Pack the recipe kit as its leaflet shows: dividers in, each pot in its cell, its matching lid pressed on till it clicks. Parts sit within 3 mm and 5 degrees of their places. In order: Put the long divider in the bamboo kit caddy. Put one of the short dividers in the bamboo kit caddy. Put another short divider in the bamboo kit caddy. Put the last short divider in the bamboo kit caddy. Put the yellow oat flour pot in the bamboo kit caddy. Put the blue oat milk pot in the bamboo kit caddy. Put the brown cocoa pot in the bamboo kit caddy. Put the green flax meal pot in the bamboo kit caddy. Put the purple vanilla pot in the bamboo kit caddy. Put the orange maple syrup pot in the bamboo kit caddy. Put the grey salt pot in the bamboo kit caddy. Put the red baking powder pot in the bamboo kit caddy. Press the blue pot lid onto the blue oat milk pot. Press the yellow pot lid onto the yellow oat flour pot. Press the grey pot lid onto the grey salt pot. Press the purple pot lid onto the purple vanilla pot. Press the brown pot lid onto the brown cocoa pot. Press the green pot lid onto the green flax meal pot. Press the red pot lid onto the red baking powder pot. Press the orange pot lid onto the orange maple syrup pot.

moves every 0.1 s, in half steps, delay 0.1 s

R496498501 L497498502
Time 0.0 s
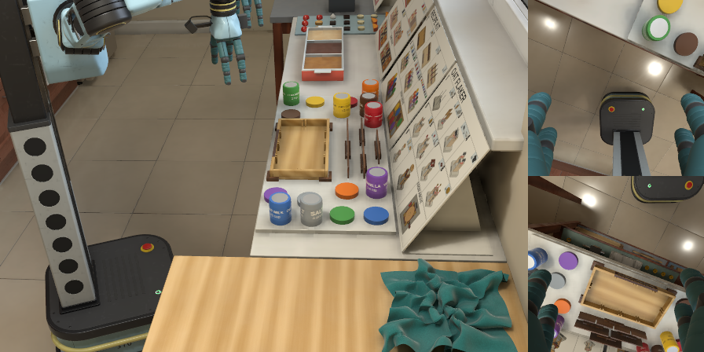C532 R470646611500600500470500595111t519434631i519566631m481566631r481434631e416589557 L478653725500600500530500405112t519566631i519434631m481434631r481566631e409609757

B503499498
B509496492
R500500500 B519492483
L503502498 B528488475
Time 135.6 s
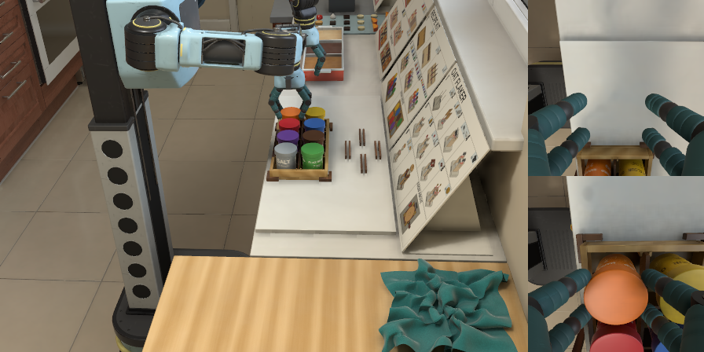C532 R506702660500600500600500491044t520470630i519531630m481531630r481469630e497628587 L519690704500600500600500491051t518534631i519466631m481467631r481534631e471619762

R498486497
R498472497t500498500e503480498
R499450488t499498500r500499500
R499432476t499498501i500501501
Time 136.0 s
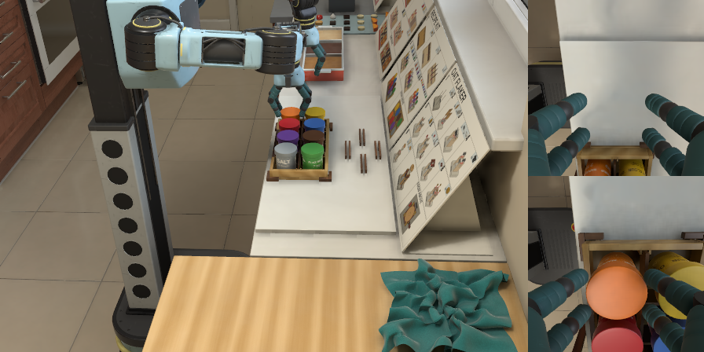C532 R506699660500600500600500491049t519467630i519533630m481533631r481468630e498626586 L519690704500600500600500491051t518534631i519466631m481467631r481534631e471620762

R499430443r500499501
R500440409r500499501
R501462380
R501480368e478480378
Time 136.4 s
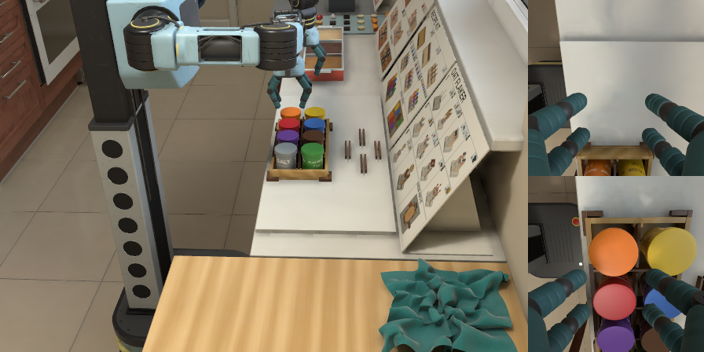C532 R506689651500600500600500491051t519466631i519534631m481533631r481466631e498621578 L519690704500600499600500491051t518534631i519466631m481467631r481534631e471620762

R500494363e467484379
R499500362m500501501e457486379
R499502362
R499502359
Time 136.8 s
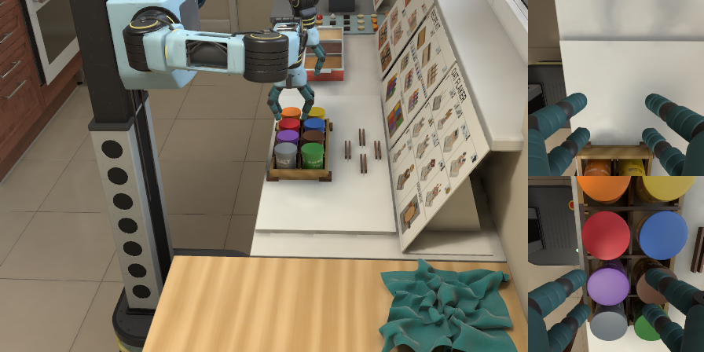C532 R507688626500600501600500491051t519466631i519534631m481534631r481466631e491618552 L519690704500600499600500491051t518534631i519466631m481467631r481534631e471620762

R499502359
R499502359
R499504359e409494403
R497504360
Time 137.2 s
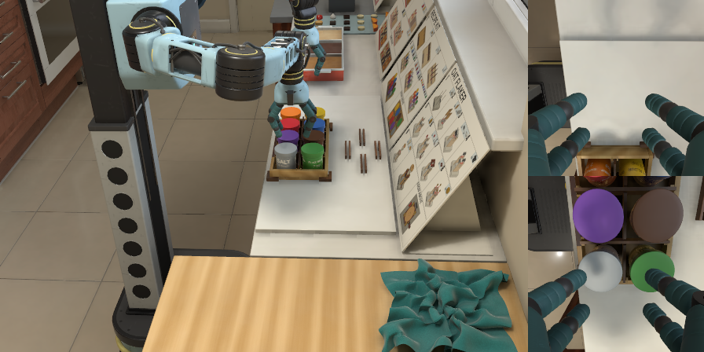C532 R507688603500600501600500491051t519466631i519534631m481534631r481466631e477618534 L519690704500600499600500491051t518534631i519466631m481467631r481534631e471620762

R500504360
R498504364
R500502376
R499502394
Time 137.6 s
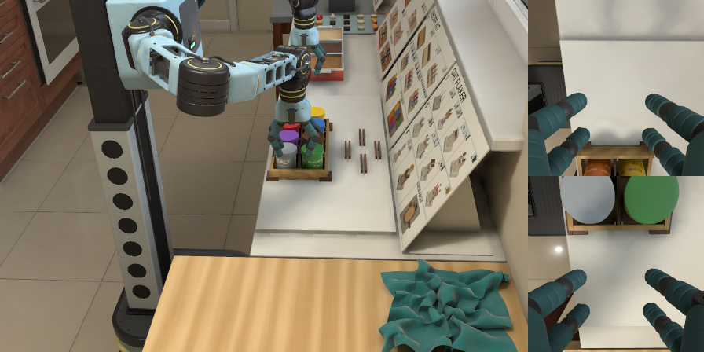C532 R507689581500600501600500491051t519466631i519534631m481534631r481466631e461618522 L519690704500600500600500491051t518534631i519466631m481467631r481534631e471620762

R497502428
hold
hold
hold
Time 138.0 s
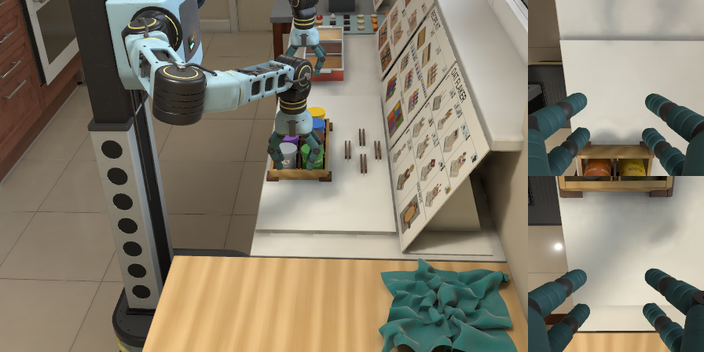C532 R507689572500600500600500491051t519466631i519534631m481534631r481466631e454619519 L519690704500600500600500491051t518534631i519466631m481467631r481534631e471620762

hold
hold
hold
hold
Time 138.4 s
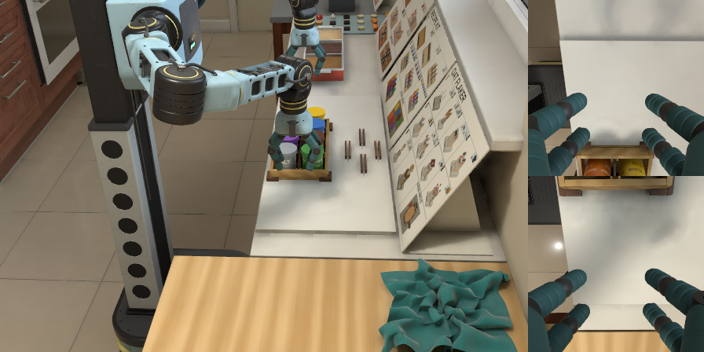C532 R507689572500600500600500491051t519466631i519534631m481534631r481466631e454619519 L519690704500600500600500491051t518534631i519466631m481467631r481534631e471620762

hold
hold
hold
hold
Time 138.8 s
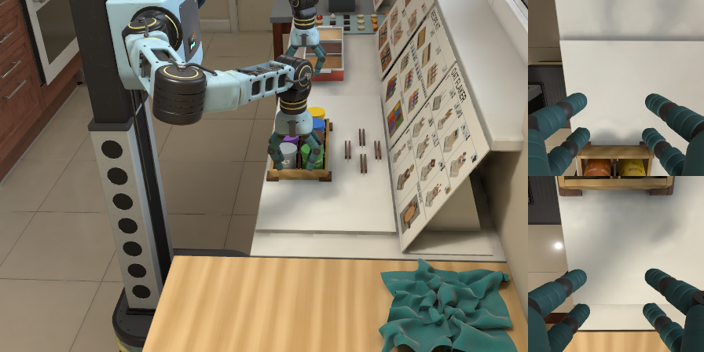C532 R507689572500600500600500491051t519466631i519534631m481534631r481466631e454619519 L519690704500600500600500491051t518534631i519466631m481467631r481534631e471620762

done
